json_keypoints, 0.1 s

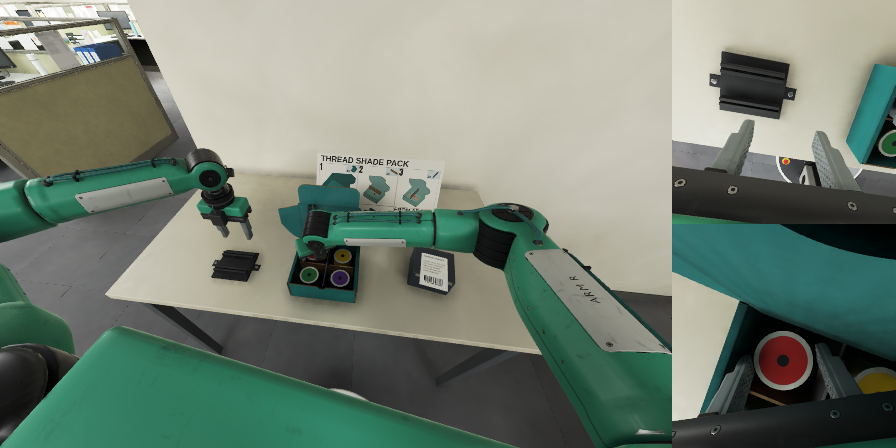R 534 193 61, 29 21 -93, 60 -80 0, 64. L 470 393 173, 0 0 -100, 12 -99 0, 59. Base. Head 14 46. Camera 133 23 649, 67 17 -72, 24 -97 0
{"right": {"points": [499.0, 167.6, 173.0, 508.6, 226.7, 60.9, 558.8, 159.7, 61.1]}, "left": {"points": [470.5, 392.8, 293.1, 475.1, 353.4, 173.0, 465.5, 432.4, 173.1]}, "base": [0.0, 0.0, 0.000], "head": [0.244, 0.805]}

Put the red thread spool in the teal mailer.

{"right": {"points": [498.9, 167.4, 172.4, 506.8, 228.7, 60.3, 560.4, 157.2, 60.5]}, "left": {"points": [470.6, 392.9, 293.0, 475.1, 353.6, 172.9, 465.5, 432.5, 173.0]}, "base": [-0.1, 0.2, 0.000]}
